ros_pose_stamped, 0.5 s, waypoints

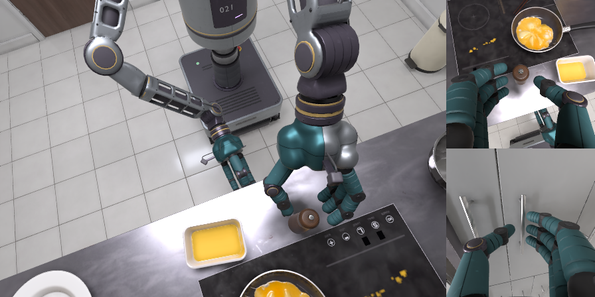R 818 -190 211, 98 7 -20, -20 -1 -98, 28, tips 0 -29 232, 37 27 235, 0 27 235, -37 27 235. L 980 -99 595, 55 -17 -81, -29 -96 0, 67, tips 0 49 232, 37 -46 235, 0 -46 235, -37 -46 235. Camera 1019 -266 1223, -37 4 -93, 34 94 -9
right_pose: {position: {x: 0.8179, y: -0.1901, z: 0.2110}, orientation: {x: -0.568, y: 0.527, z: -0.429, w: 0.464}}
right_gripper: {position: 0.0279}
right_thumb: {thumb_x: 0.0000, thumb_y: -0.0295, thumb_z: 0.2320}
right_index: {index_x: 0.0368, index_y: 0.0267, index_z: 0.2346}
right_middle: {middle_x: 0.0000, middle_y: 0.0267, middle_z: 0.2346}
right_ring: {ring_x: -0.0368, ring_y: 0.0267, ring_z: 0.2346}
left_pose: {position: {x: 0.9802, y: -0.0992, z: 0.5947}, orientation: {x: 0.942, y: -0.141, z: 0.301, w: 0.046}}
left_gripper: {position: 0.0668}
left_thumb: {thumb_x: 0.0000, thumb_y: 0.0493, thumb_z: 0.2318}
left_index: {index_x: 0.0368, index_y: -0.0458, index_z: 0.2346}
left_middle: {middle_x: 0.0000, middle_y: -0.0458, middle_z: 0.2346}
left_ring: {ring_x: -0.0368, ring_y: -0.0458, ring_z: 0.2346}

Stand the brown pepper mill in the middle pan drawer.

right_pose: {position: {x: 0.8432, y: -0.1889, z: 0.2035}, orientation: {x: -0.570, y: 0.530, z: -0.428, w: 0.461}}
right_gripper: {position: 0.0278}
right_thumb: {thumb_x: 0.0000, thumb_y: -0.0301, thumb_z: 0.2325}
right_index: {index_x: 0.0369, index_y: 0.0272, index_z: 0.2347}
right_middle: {middle_x: 0.0000, middle_y: 0.0272, middle_z: 0.2347}
right_ring: {ring_x: -0.0369, ring_y: 0.0272, ring_z: 0.2347}
left_pose: {position: {x: 0.9992, y: -0.1063, z: 0.5664}, orientation: {x: 0.940, y: -0.142, z: 0.308, w: 0.047}}
left_gripper: {position: 0.0645}
left_thumb: {thumb_x: 0.0000, thumb_y: 0.0478, thumb_z: 0.2319}
left_index: {index_x: 0.0369, index_y: -0.0448, index_z: 0.2347}
left_middle: {middle_x: 0.0000, middle_y: -0.0448, middle_z: 0.2347}
left_ring: {ring_x: -0.0369, ring_y: -0.0448, ring_z: 0.2351}
